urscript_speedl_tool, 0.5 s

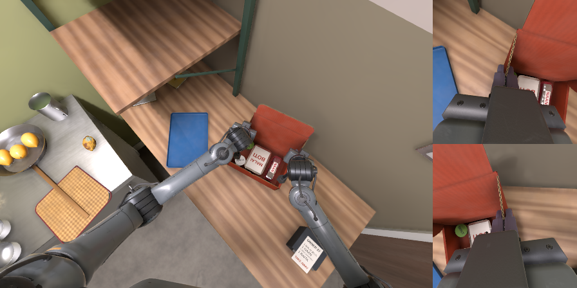R 339 731 239, 36 77 53, 83 0 -56, 6. L 132 731 358, 28 77 58, 90 1 -44, 6. Base. Camera 929, 0 93 36, 100 0 0

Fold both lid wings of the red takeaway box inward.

speedl(in_tool([-0.031, 0.001, -0.011, 0.01, 0.15, 0.01]), a=5) # right
rq_move(254) # right
speedl(in_tool([-0.031, -0.003, -0.011, -0.01, 0.14, -0.01]), a=5) # left
rq_move(255) # left
set_base([0.000, 0.000, 0.000])
